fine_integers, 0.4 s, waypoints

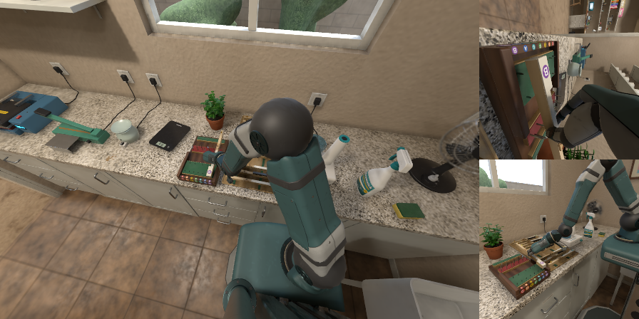R 454 388 104, 75 3 -66, -2 100 2, 1, tips 16 35 124, 16 58 125, 6 45 63. Base. Head 10 56. Camera 10 186 757, 55 10 -83, 17 -98 0
45429,38764,10412,-102,22946,350,139,1630,3499,12425,1583,5778,12529,650,4499,6275,0,0,0,1751,9772

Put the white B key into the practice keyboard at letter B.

45445,38750,9577,-109,22926,344,0,1533,4499,12126,1779,4794,12137,646,4498,6260,-2,0,0,1743,9768
